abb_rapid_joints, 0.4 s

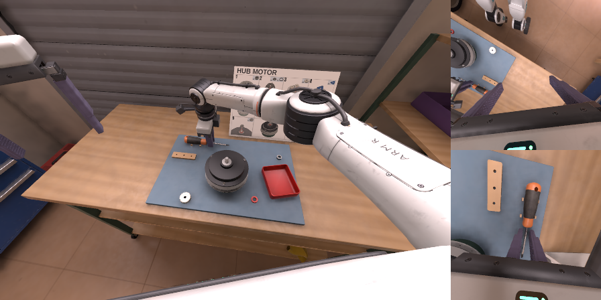R joints 85 -4 -99 42 85 -76 -26, 616 -15 30, 15 -4 -99, 95 -28 16, 18. L joints 116 58 -90 102 108 -108 -109, 420 301 289, 0 0 -100, -40 92 0, 128. Torso joints 384. Base. Head -8 49. Camera 147 -11 510, 65 -9 -75, -14 -99 0
T_ROB_R: MoveAbsJ [84.6,-3.6,-99.1,42.0,84.5,-75.9,-26.2], vmax, fine, tool0;
T_ROB_R: g_MoveTo 18.0;
T_ROB_L: MoveAbsJ [115.9,58.2,-90.1,102.1,108.5,-108.2,-109.4], vmax, fine, tool0;
T_ROB_L: g_MoveTo 128.0;
Set_torso [383.8];
Set_base [0.0,0.0,0.0];
Set_head [-8.2,49.0];

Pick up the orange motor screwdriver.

T_ROB_R: MoveAbsJ [84.3,-3.7,-99.1,41.9,84.4,-75.6,-26.1], vmax, fine, tool0;
T_ROB_R: g_MoveTo 0.0;
Set_base [-0.1,0.0,0.0];
